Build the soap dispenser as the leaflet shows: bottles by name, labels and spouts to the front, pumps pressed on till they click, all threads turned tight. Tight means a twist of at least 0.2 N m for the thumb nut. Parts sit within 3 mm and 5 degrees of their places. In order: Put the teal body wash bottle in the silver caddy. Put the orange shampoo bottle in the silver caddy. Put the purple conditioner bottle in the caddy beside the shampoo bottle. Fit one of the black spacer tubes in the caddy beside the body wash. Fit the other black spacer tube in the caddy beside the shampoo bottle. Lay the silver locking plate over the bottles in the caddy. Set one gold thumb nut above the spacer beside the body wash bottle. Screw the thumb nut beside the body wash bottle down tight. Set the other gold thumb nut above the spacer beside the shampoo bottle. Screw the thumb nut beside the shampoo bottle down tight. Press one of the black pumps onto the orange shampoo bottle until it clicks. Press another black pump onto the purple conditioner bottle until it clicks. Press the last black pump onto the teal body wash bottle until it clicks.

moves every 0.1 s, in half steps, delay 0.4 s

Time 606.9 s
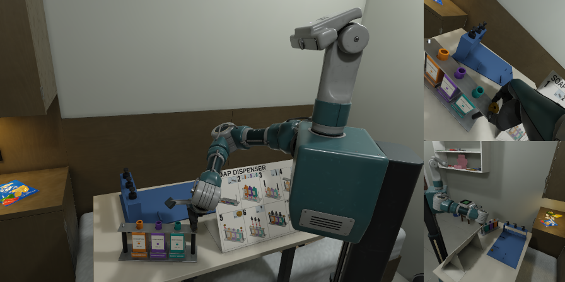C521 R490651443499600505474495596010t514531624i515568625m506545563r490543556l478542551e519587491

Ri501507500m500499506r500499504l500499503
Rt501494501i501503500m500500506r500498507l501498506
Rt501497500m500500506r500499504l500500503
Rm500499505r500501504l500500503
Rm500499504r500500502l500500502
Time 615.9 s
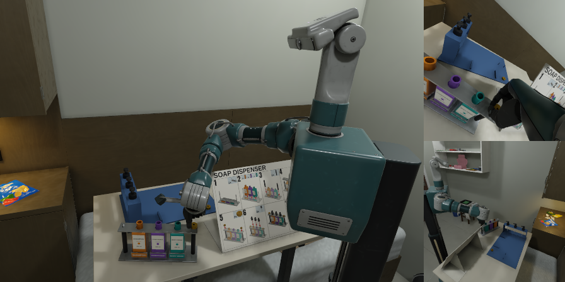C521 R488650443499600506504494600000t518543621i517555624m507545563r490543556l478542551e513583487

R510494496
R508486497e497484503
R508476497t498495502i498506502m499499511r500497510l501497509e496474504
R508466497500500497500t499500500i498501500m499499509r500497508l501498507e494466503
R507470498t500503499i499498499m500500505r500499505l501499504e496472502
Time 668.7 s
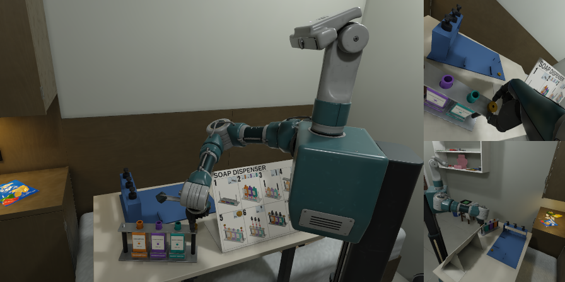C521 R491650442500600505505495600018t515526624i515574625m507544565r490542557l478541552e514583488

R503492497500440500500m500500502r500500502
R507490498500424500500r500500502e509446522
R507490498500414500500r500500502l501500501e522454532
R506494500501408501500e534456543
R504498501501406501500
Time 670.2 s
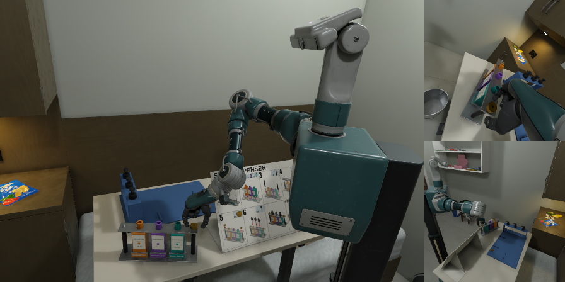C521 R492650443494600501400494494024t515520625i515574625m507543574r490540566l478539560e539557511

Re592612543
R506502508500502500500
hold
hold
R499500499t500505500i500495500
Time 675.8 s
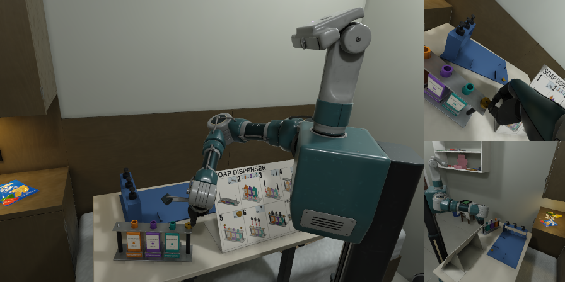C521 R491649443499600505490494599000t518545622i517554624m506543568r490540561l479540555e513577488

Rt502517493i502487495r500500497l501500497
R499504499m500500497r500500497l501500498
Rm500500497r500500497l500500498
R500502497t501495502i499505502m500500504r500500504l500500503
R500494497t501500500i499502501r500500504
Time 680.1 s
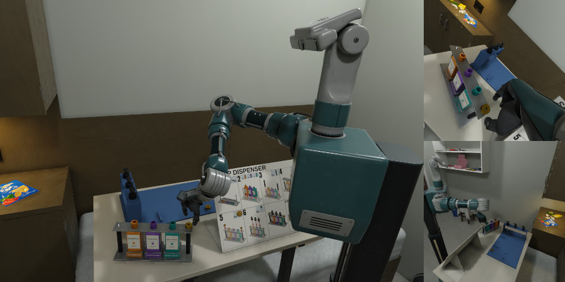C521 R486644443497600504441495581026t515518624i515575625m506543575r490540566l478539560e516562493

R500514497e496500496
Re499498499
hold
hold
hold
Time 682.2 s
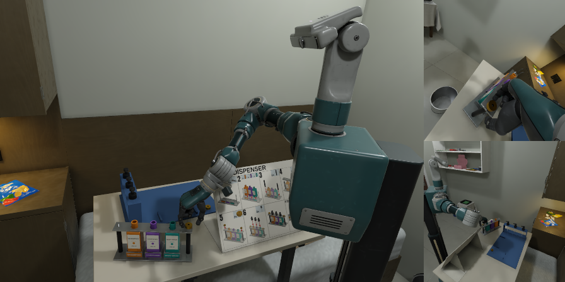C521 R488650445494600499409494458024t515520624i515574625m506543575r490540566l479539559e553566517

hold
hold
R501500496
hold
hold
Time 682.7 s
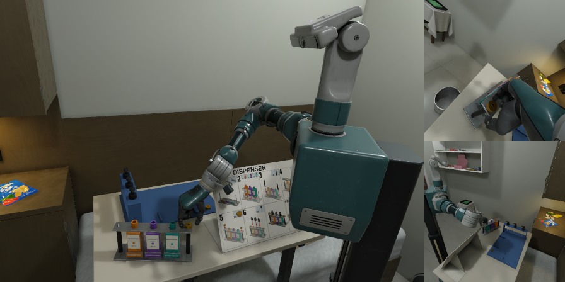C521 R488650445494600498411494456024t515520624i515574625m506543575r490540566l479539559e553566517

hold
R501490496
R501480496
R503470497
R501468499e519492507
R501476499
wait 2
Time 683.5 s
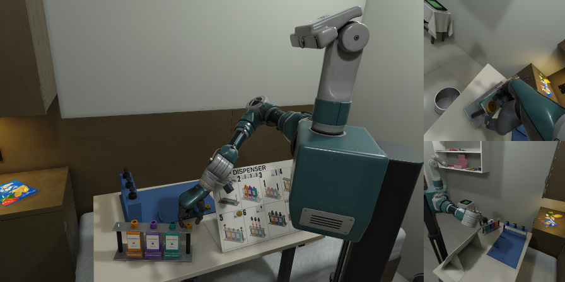C521 R488648444494600498411494456024t515520624i515574625m506543575r490540566l479539559e554564517

hold
R498494493t500498500i500501500
R496488490501500501500
hold
R498496496
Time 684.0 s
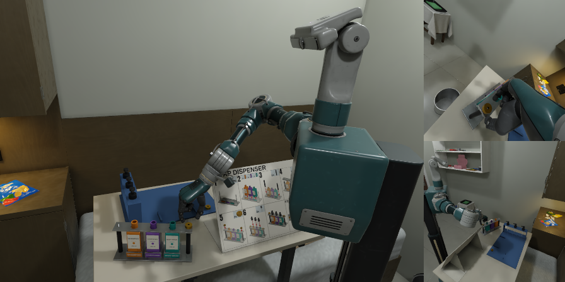C521 R488644444494600498411494456024t515520624i515574625m506543575r490540566l479539559e556564518

hold
hold
hold
R504500498500502500500
R506504500499502501500
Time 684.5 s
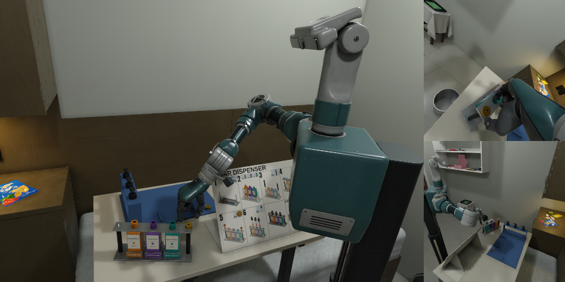C521 R487643444494600498411494456026t515518624i515575625m506543575r490540566l479539559e555563517

R504514498
R501522499
R500526497
R500526497
R501520496
R503514497
hold
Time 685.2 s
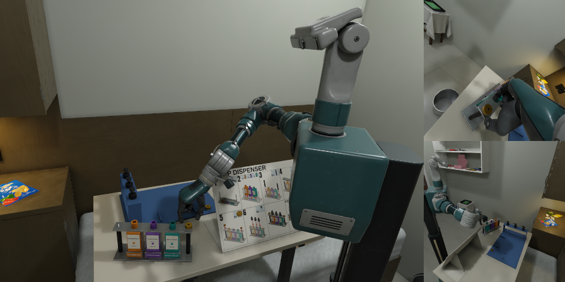C521 R487646444493600498410493457026t515518624i515575625m506543575r490540566l479539559e555566518

R501502499
hold
hold
hold
R500500497t500505500i499496500
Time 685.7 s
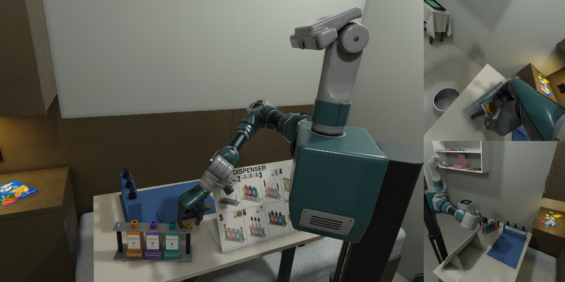C521 R487650444493600498410493457026t515518624i515575625m506543575r490540566l479539559e555568517

R500500497503500500500
Ri500495500
Rt500503500i500495500
Rt500503500i500495500
Ri500495500
Rt500503500i500495500
Rt500503501i500499500
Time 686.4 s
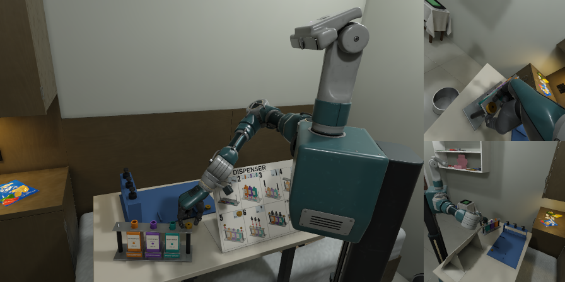C521 R487650444494600499410494456019t515523624i515570625m506543574r490540566l479539559e554568517

hold
Rt500504500
Rt500506500
Rt500506500
R501500496500506500500t500501500i500498500
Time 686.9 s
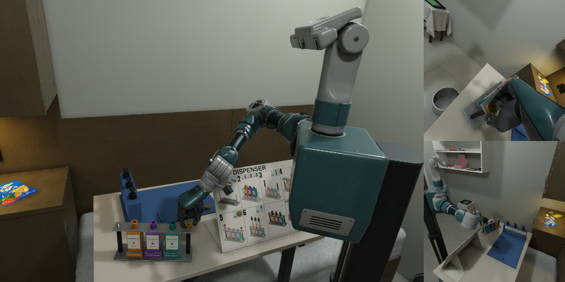C521 R487650444493600499410494456013t515527625i515567626m506543575r490540566l479539559e554568517

R501500496500514500500t500506498i501491498m500500499r500500499
R501500496500524500500t501512496i502485496m500500497r500500497l501500497
R501500496500532500500t502517494i503482494
R501498496500542500500m500500497r500500497e486524492
R501498496500552500500t504517494i503483494m500500497r500500497l501500498
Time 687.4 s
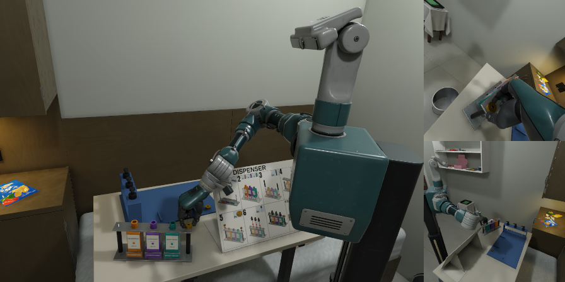C521 R487650444494600499408494460009t515531625i515566626m506543574r490540566l479539559e554569517

R500498494501558501500i502483495m500500497l501500498
R500498494501560501500t507518495m500500497r500500497l500500498
R500498494500562500500t510518495m500500497r500500497l500500498e447530471
R501500499500490500500
Rt515518495m500500497r500501498l500501498
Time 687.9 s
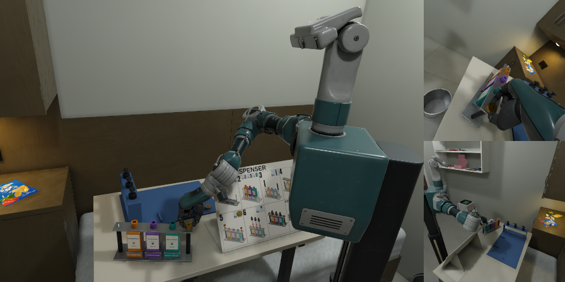C521 R487650443494600501400494498008t510532624i517564625m506543569r490540561l479539555e549577515

hold
hold
Ri501484495m500501498r499501499l500501499
R501500496500502500500t512523492i502481493
R500498494500506500500t513532486i504472488r500501499l500501499
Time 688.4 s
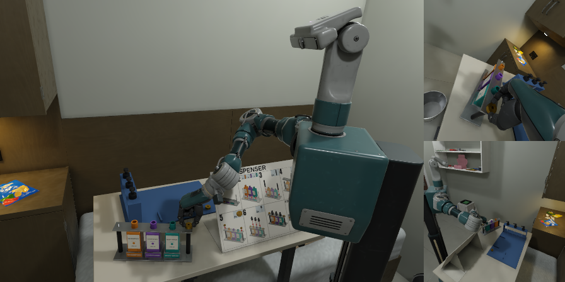C521 R487650443493600501400493504008t511531624i517564626m507544565r490540558l479540552e548578514

R497498492500512497500t513533485i504471487r500502499
R497498492500518497500t514534485
R501498499500498500500
hold
R503498497t517534485
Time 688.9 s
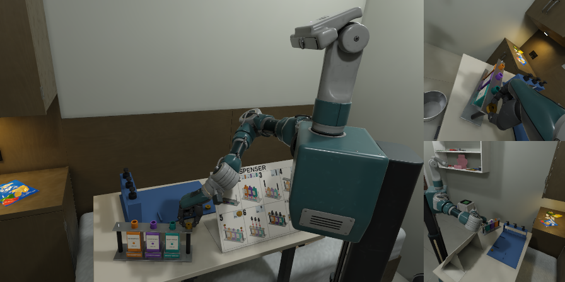C521 R487650443494600501400494507008t510531624i515563625m507544563r490542557l478541551e546578513

hold
hold
R496498490499506501500
R493498485497514500500
R491496483499520499500t517534484
R493498487500522500500
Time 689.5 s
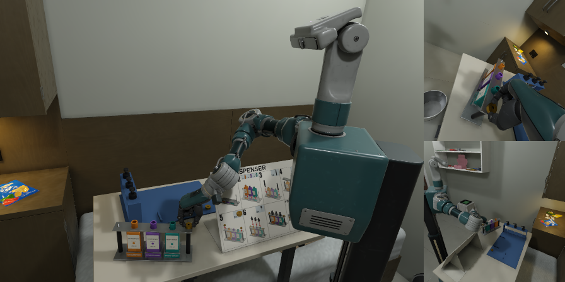C521 R487650443495600501400494506008t511531624i517563625m507544563r490543556l478541551e547578513

R493498490501524501500t519535484i504474489
R494496494500524503500e478508485
R494498494499520501500i505476490
R494498494499514501500
R500498497500496500500t520537483
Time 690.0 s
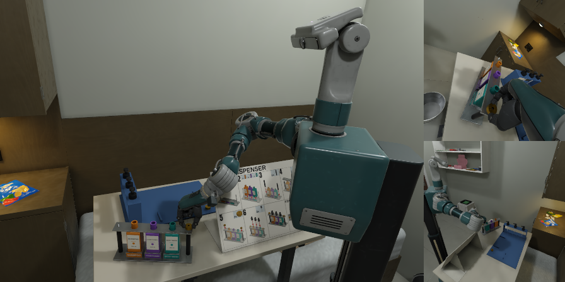C521 R486650442495600501402495521009t510529624i515562625m507544563r490543556l478541551e542581510

hold
hold
hold
hold
R501500496500500500500
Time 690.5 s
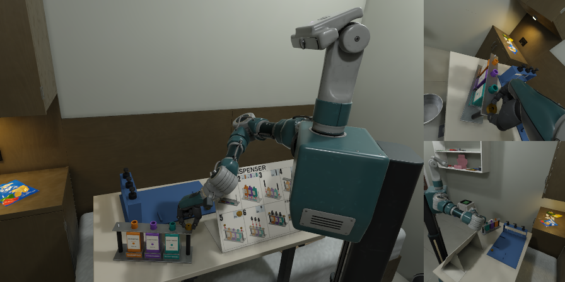C521 R486650442496600501403496525009t512530625i516562625m507544563r490543556l478541551e541581510

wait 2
Ri504474489
Rt513524492i502482494
Rt503506499i502496499
Rt499499500i501500500
R500500497t500499500i501501500
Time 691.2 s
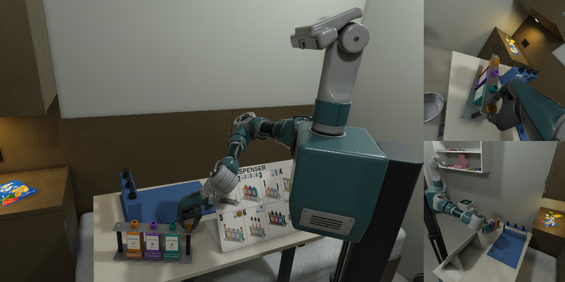C521 R487650442496600501403496524009t513530624i516563625m507544563r490543556l478541551e541581510

Rt501498500i500502500
Rt501498500i500502500
Rt502493499i500507500m500499503r500499502l500499501
Rt502493499i499507500m500500506r500498504l501497503
Rt502496500i499504500m500499507r500499503l501498505
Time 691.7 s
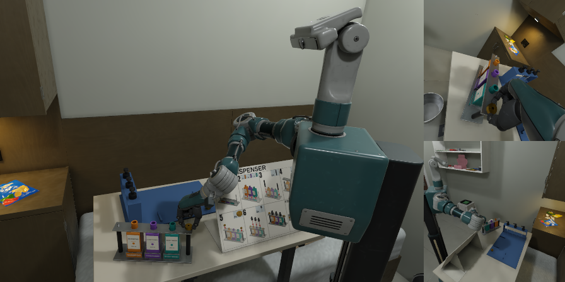C521 R486650442496600501403496525012t512527625i517565625m507544563r490543556l478541551e541581510

Ri499501500m500500506r500499506l500499503
Rm500500505l500500502
Rr500499505l500500502
Rr500500502
Rt500501500m500500501r500500502l501500502
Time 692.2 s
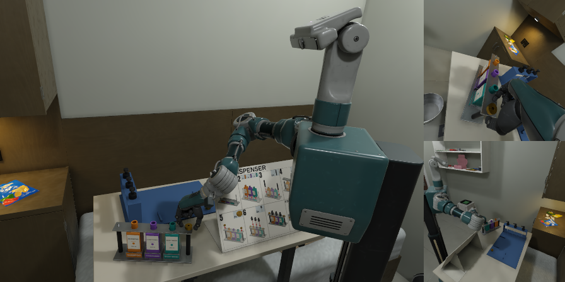C521 R486650442496600501403496525022t514520624i516572625m507543570r490541560l479539555e541581510

hold
R501490499t500497500i499504500l500500502
R499468499501500501500t500494500i499507500
R492454512501494501500i500506500
R474466544500486500500
R458486576500478500500
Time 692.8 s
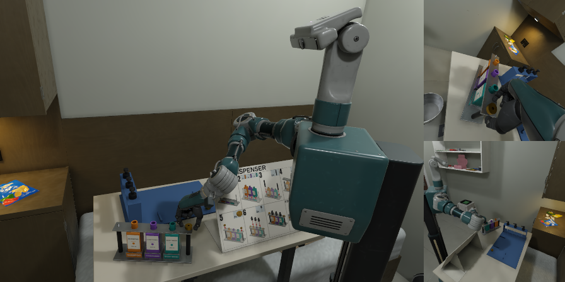C521 R486650442496600501403496525021t515521625i515572625m507544574r490540566l479539558e541581510

R448500592499474501500e570458531
R448504595499470501500
R450506593500468500500
R458506596501468501500
R475506601500468503500
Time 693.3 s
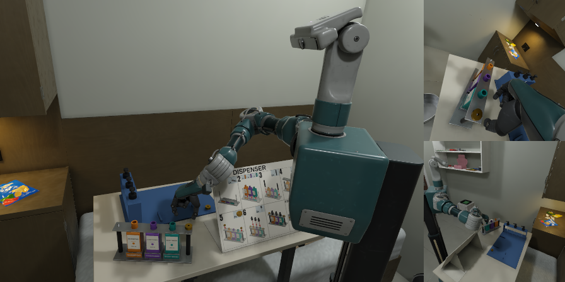C521 R480644453496600501401496514030t515516625i515578625m507544574r490540566l478539559e553572516

R495506601500468503500
R516504590500468503500
R531504577501470501500
R547504567501472501500
R562506559500472500500
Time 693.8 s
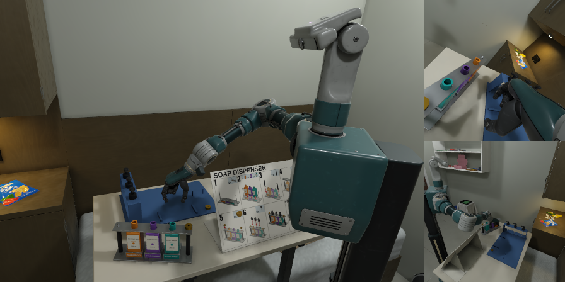C521 R470645478495600500401495486030t514516625i515578625m507544574r490540566l478539559e564566520

R576506556500470500500
R586510552499468501500
R587520550499466501500
R583538546500466500500
R570558539500468500500
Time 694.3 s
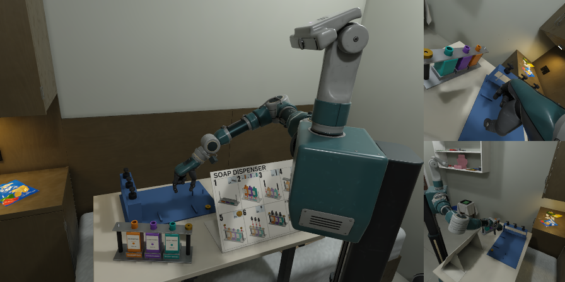C521 R481647498494600499407494462030t514516625i515578625m507544574r490540566l478539559e580565521

R553580529500470500500
R533588518500474500500
R516582507501480501500
R506560500501488501500
R503530497
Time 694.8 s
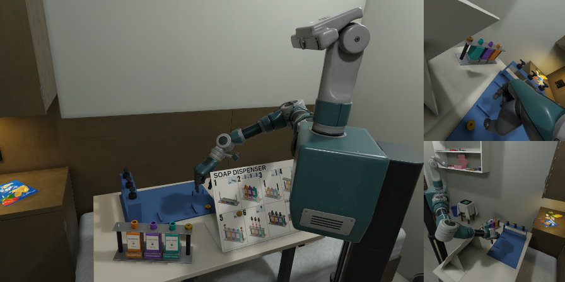C521 R501657511494600497421494439030t514516625i515578625m507544574r490540566l478539559e589569520

R503508497500498500500
hold
hold
hold
hold
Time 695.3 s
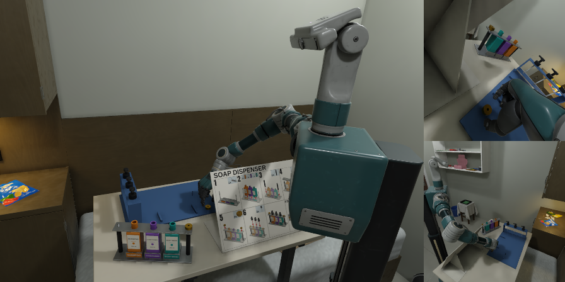C521 R503672513494600497429494430030t514516625i515578625m507544574r490540566l478539559e582574521

hold
R501496499
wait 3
R501508496501500501500t501507500i500496500
R501516496504500501500i500495500
R503522497i500495500
R503520497t500505500i500495500
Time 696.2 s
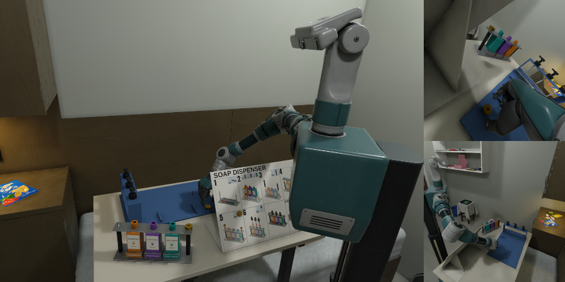C521 R504672513494600496430494429030t514516625i515578625m507544574r490540566l478539559e582574521

R500514497i500495500
Rt500504500i500495500
Rt500504500i500495500
R503498497t500505500i500495500
Rt500505500i500495500
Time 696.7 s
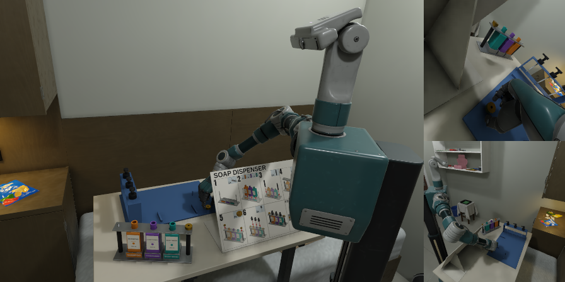C521 R504677513494600498430494429018t515524625i515571625m507544574r490540566l478539559e581576520

Rt500505500i500499500
Rt500502499i500496499
Rt500507498i501491498m500500498r500500498l501500499
Rt501511496i502486496m500500497r500500497l501501497
Rt501512496m500500497
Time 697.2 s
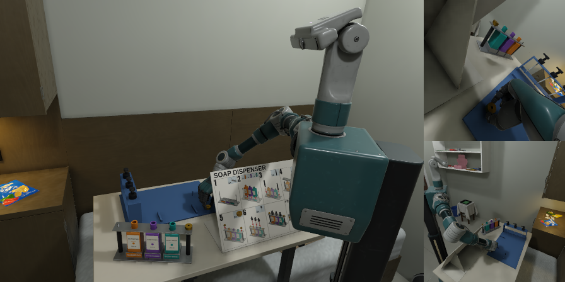C521 R504677513494600498430494429011t515529625i515566626m507544574r490540566l478539559e580576520

R503496497t501513496i502487496m500500497r500500497l501500497
R503482497500502500500m500500497r500500497l500500498
R500464497500504500500m500500497l500500498
R498438496500514500500m500500497r500500497l500500498
R497416494500524500500
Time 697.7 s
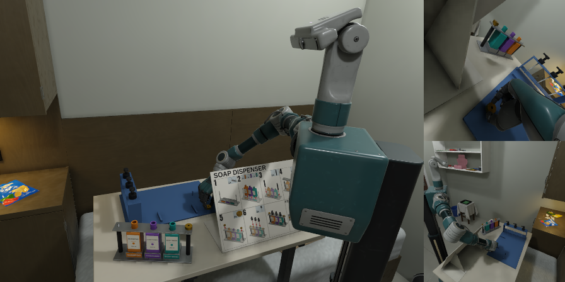C521 R504677513494600498430494429009t516530624i516564625m507544571r490540563l479540556e581576520

R488402489500532500500m500500497r500501497l500501498
R475400479500536500500
R455414468500538500500m500500497r500501498l500501498
R440430459500540500500
R430452452499540499500
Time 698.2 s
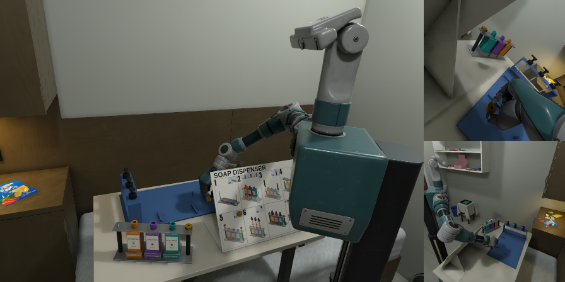C521 R503661512494600499420494441009t516530624i516564625m507544566r490541559l479540553e591569520

R425470451499538499500m500501499r499501499l500501499e448494508
R425484448500538500500
R425488448501538501500e429508502
R425492445500540500500e426524499
R421492441500544500500
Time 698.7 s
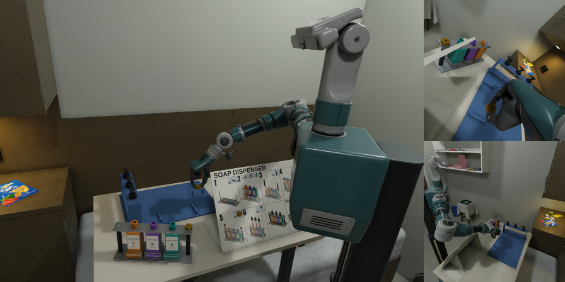C521 R488645502494600500405494470009t516530624i516564625m507544563r490542557l478541551e588567521

R416492434501548501500
R415490427500548503500
R418492424500548503500
R423492421500548500500
R426492418501548499500e376522445
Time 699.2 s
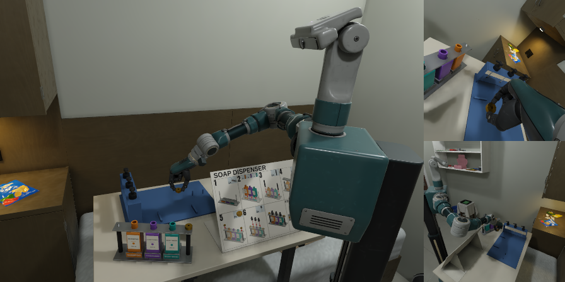C521 R468643488494600502400494505010t516530624i516564625m507545563r490542556l478542551e566571520

R429492415501546499500e377520432
R430492414501544501500e382520421
R434492412501542501500e391518412
R436492411501540501500e396516400
R434490410500538500500e404512392
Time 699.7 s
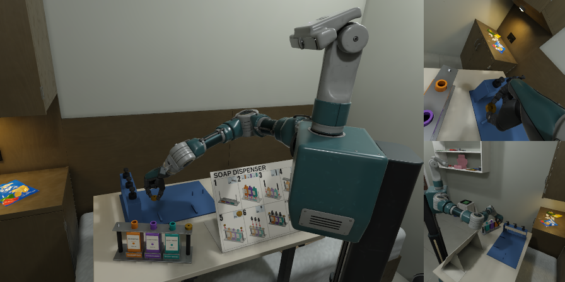C521 R447641469495600503411494545010t516530624i516564625m507545563r490542556l478542551e535578508

R439496414500536500500e417510390
R455510435500528500500
R474522458503520500500
R490518482
R498506493501504501500
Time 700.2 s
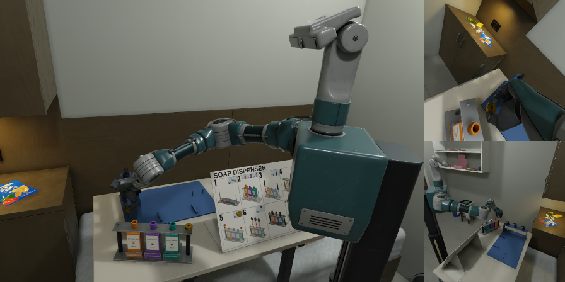C521 R430640447497600504432495573010t516530624i516564625m507545563r490542556l478542551e510582482

hold
hold
hold
hold
hold
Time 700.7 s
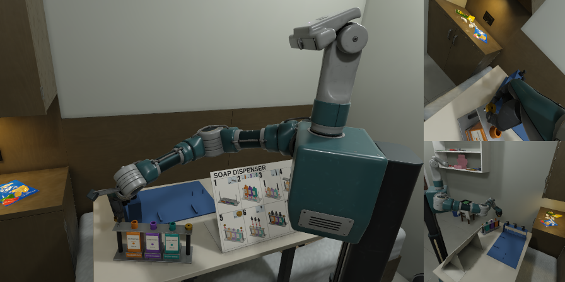C521 R426643442497600505440494580010t516530624i516564625m507545563r490542556l478542551e506584474

R500500497
R499502499
R499504501499500501500
R499504501
R500504503
R500506500
R501510499
R503512497
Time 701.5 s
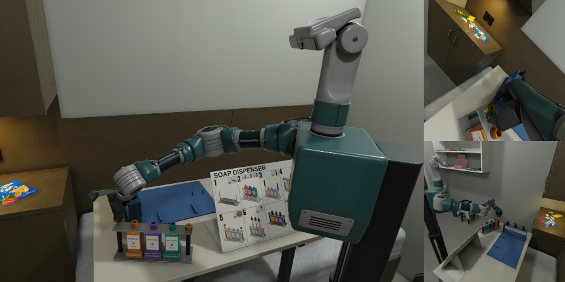C521 R426644442496600505440494579010t516530624i516564625m507545563r490542556l478542551e506585474

R503510497
R503510497
R501510496
R501510496
R500508497
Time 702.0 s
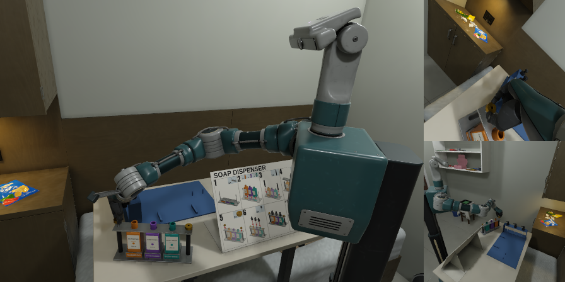C521 R425646442496600505440494579010t516530624i516564625m507545563r490542556l478542551e506586473

R501510499
R501498499
R500498497
hold
hold
